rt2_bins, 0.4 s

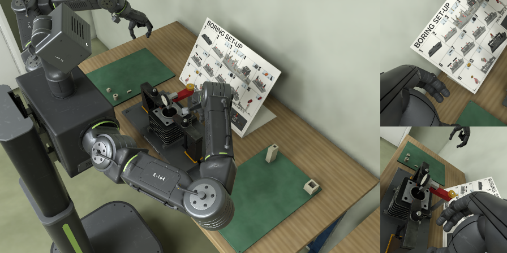R 370 -193 294, 0 1 -100, 40 92 1, 30, tips 13 18 104, 20 61 105, 5 61 105, -8 33 56, -18 33 50. L 469 296 260, 0 0 -100, -94 35 0, 39, tips 13 -13 105, 20 -65 105, 6 -65 106, -8 -34 55, -18 -32 50. Base. Camera -138 -800 1162, 40 51 -76, 79 -61 0

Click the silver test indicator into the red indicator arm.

1 128 128 128 128 128 128 158 128 128 128 128 128 128 128 128 128 128 128 128 128 128 128 128 128 128 128 128 128 129 128 128 128 128 128 128 128 128 128 128 128 128 128 128 128 128 128 128
